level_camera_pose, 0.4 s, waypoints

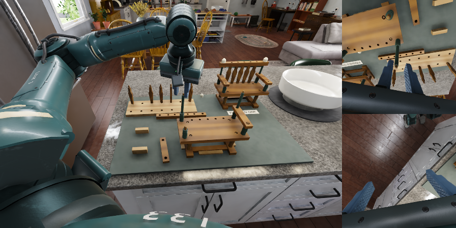R 450 93 -30, 0 100 0, -81 0 59, 110. L 34 259 409, 6 96 28, -93 -5 36, 24. Base. Head 36 41. Camera 500, 0 65 76, 100 0 0
R613523242500600500419500559110 L509565352506596528407495536024 B500500500 E500500

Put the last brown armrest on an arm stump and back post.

L500565341487585551401485500041
